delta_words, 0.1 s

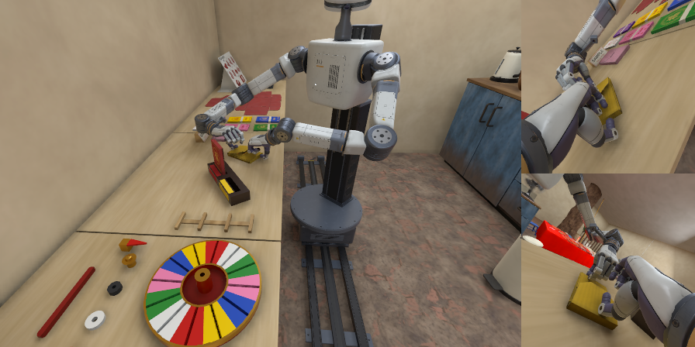R -109 483 977, 55 73 -42, 58 -69 -44, 15, tips 17 27 105, 17 70 108, 6 44 74, -10 41 66, -21 39 60. L -32 519 952, -20 97 15, 77 25 -59, 12, tips 18 -28 106, 17 -67 108, 7 -44 75, -9 -40 66, -21 -39 59. Base. Camera 525, -2 54 84, 100 4 0

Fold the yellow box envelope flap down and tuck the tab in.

R left 12 down 14 away 8 tipaway 3 tipleft 4 open 3t501496501i500501500m500500500l500500500 L right 1 down 9 tipright 1 open 1t500500500i499500502m500500500r500500500l500500500
